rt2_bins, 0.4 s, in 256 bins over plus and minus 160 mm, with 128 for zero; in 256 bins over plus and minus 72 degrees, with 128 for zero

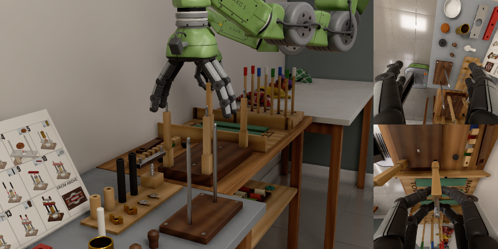R 569 -54 1008, 1 -26 -96, 100 1 1, 11, tips 18 -12 146, 18 15 146, -18 3 145, -18 -6 145. L 253 668 1108, 0 0 -100, 99 11 0, 126, tips 18 74 147, 18 -74 147, -18 -74 147, -18 74 147. Base. Camera -150 1404 1301, 48 -84 -26, -87 -49 -2

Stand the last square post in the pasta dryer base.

0 128 129 118 128 128 127 255 128 128 128 128 128 128 128 128 128 128 128 128 128 128 128 128 128 128 0 128 128 128 128 128 128 128 128 128 128 128 128 128 128 128
